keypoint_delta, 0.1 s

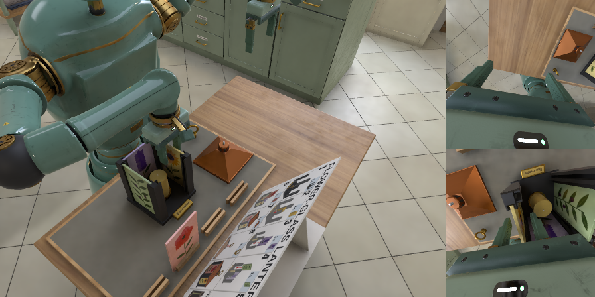R -123 601 521, -1 100 -1, -59 -1 -81, 40. L 119 459 850, 0 100 0, -57 0 -82, 110. Base. Camera 743, 2 74 67, 100 -2 0

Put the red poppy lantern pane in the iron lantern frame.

R501483501499500498498499498 B500500500
